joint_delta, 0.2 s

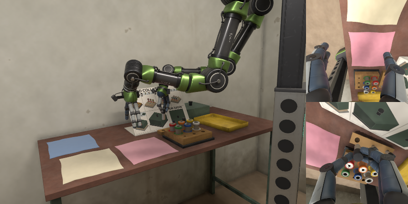R joints -31 22 71 36 -74 115, 531 120 151, 1 0 -100, 3 -100 0, 14, tips 0 -16 144, 12 16 146, -12 16 146. L joints 43 11 95 38 -93 111, 467 493 193, 0 0 -100, 85 -53 0, 126, tips 0 75 145, 12 -74 147, -12 -74 147. Torso joints 832. Base. Camera -179 1237 474, 56 -80 -20, -82 -57 -4

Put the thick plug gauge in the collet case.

R479436621490457539486t500510496i500491497m500492497 L500499501500500500500 B500500500
